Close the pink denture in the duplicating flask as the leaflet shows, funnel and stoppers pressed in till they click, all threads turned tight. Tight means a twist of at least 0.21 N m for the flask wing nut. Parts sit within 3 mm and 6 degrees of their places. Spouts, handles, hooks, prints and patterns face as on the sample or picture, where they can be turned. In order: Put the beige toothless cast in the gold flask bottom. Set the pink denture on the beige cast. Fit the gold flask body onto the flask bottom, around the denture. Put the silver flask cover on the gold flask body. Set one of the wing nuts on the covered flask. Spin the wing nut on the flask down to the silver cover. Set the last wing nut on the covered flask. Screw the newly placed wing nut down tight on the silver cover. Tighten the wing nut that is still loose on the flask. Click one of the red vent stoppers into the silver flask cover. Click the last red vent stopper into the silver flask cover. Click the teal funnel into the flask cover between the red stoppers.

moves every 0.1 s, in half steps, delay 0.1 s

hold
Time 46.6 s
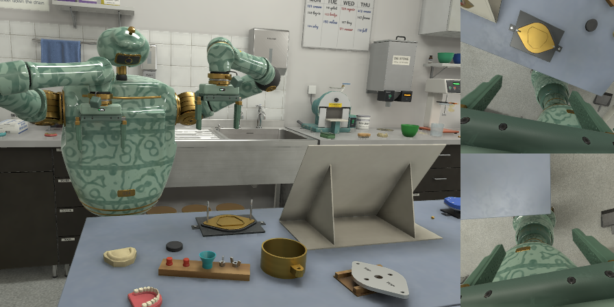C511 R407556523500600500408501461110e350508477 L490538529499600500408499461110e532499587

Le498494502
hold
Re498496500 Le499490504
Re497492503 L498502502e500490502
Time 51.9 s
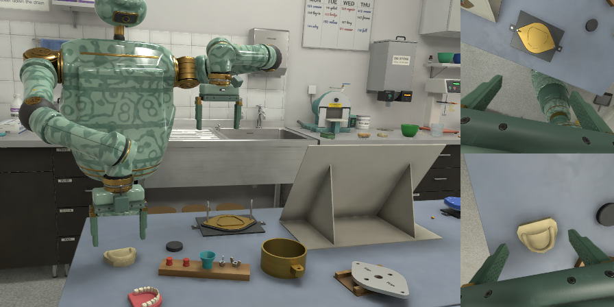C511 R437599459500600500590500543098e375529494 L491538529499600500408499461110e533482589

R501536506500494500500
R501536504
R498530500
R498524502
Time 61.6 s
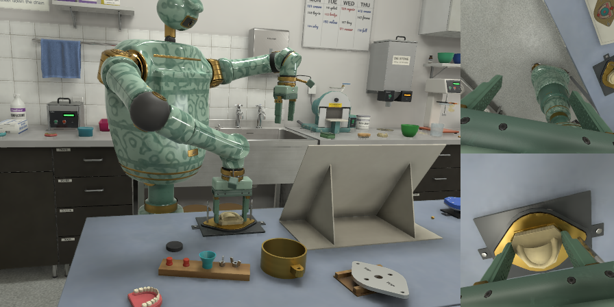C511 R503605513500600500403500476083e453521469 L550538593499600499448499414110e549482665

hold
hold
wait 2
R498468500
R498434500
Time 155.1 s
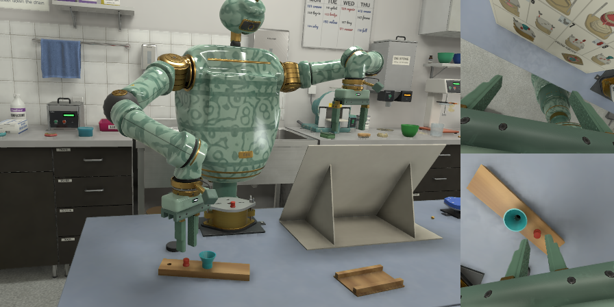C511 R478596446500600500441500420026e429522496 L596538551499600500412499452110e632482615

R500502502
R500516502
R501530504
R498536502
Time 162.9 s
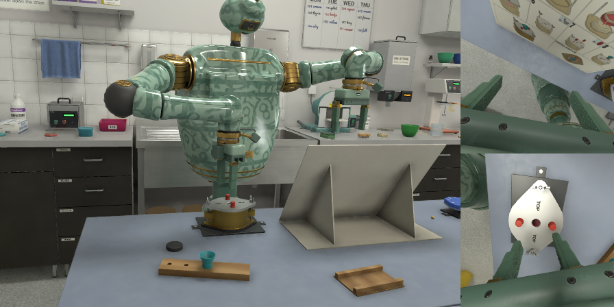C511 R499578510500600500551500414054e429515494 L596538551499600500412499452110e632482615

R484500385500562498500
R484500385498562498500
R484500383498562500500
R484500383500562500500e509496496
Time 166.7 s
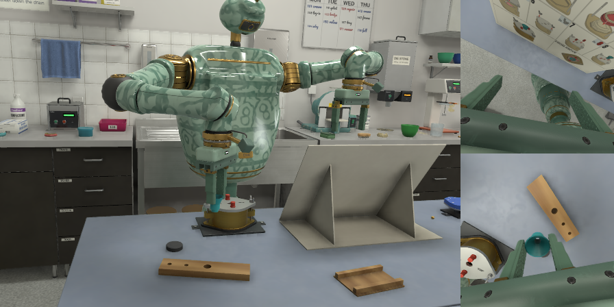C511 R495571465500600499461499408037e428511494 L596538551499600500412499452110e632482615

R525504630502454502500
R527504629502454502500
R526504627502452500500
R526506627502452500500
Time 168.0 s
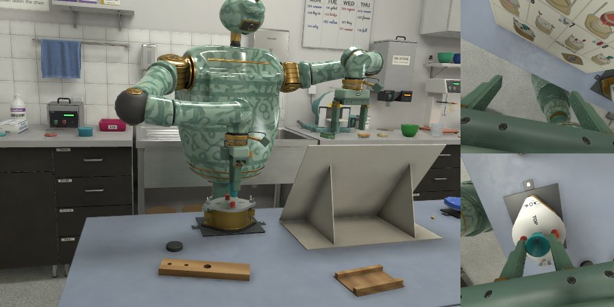C511 R506580516500600500524500403037e437520494 L596538551499600500412499452110e632482615

R482516494
R487520495
R494520499
R500518500
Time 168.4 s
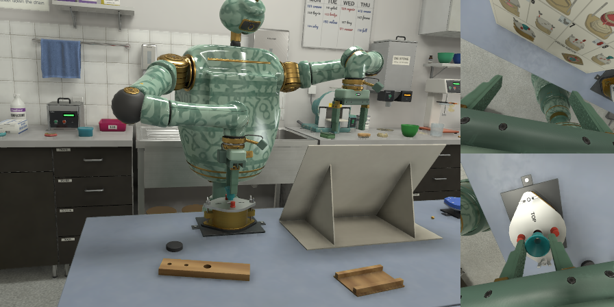C511 R503584515500600500524500403037e434521494 L596538551499600500412499452110e632482615

R502516500
R500516500
R498516500
R498514500
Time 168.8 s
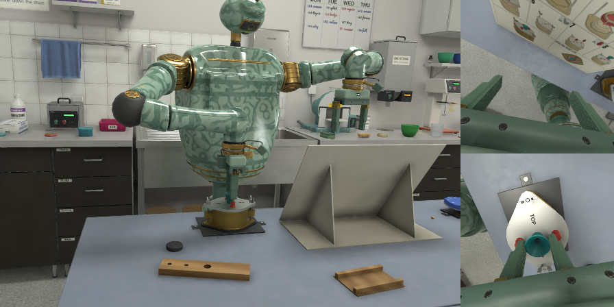C511 R504587515500600500524500403037e434522495 L596538551499600500412499452110e632482615

R498518498
hold
hold
R500510500
R500504500
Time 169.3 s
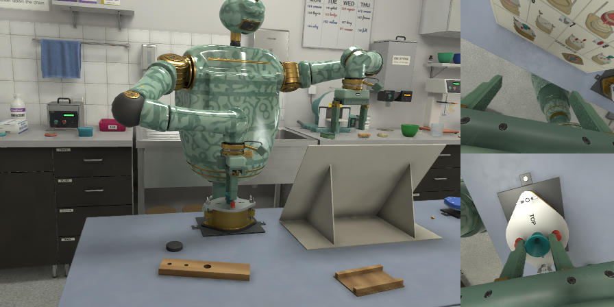C511 R503587515500600499524500403037e434522495 L596538552499600500412499452110e632482615

R500502500
R500498500
hold
hold
R500500500500498500514
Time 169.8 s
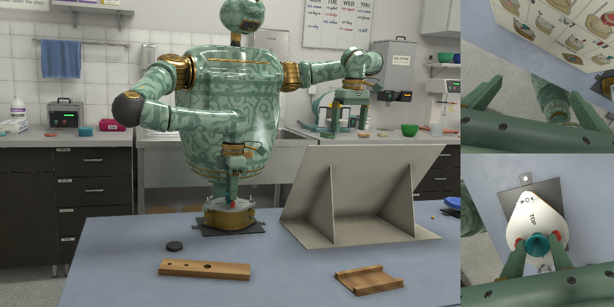C511 R503587515500600500524500403037e434522495 L596538551499600500412499452110e632482615

hold
R500500500500500500500
hold
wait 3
R498466500
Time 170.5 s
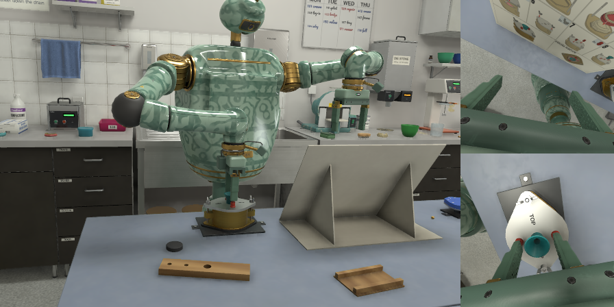C511 R504587515500600500524500403051e434522495 L596538551499600500412499452110e632482615

R491434498
R468422485
R445430473
R440446468
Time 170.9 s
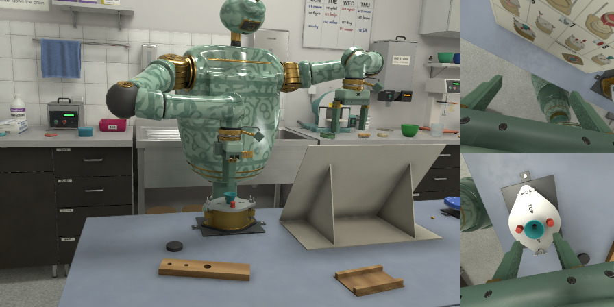C511 R499575513500600499524499403051e431516494 L596538551499600500412499452110e632482615

R447462473
R468480485
hold
R500500500
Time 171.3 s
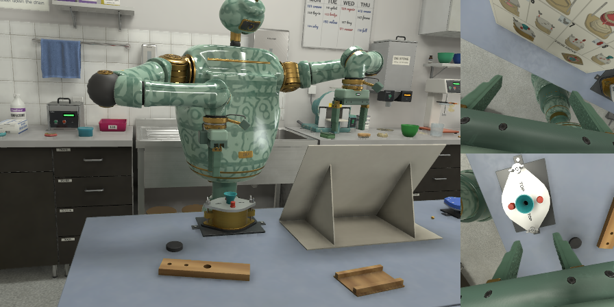C511 R490568508500600500524500403051e418510497 L596538551499600500412499452110e632482615

hold
hold
hold
hold
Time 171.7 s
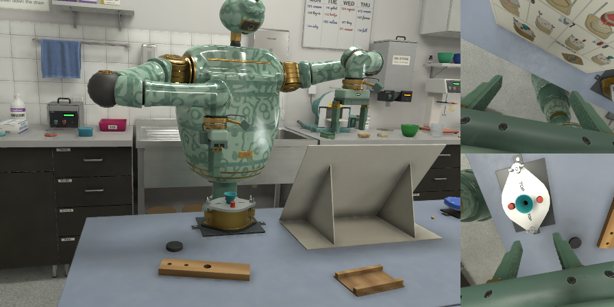C511 R490568508500600500524500403051e419510497 L596538551499600500412499452110e632482615

hold
hold
hold
hold
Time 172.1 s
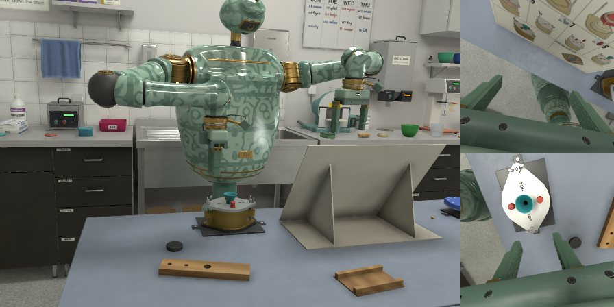C511 R490568508500600500524500403051e419510497 L596538551499600500412499452110e632482615

done
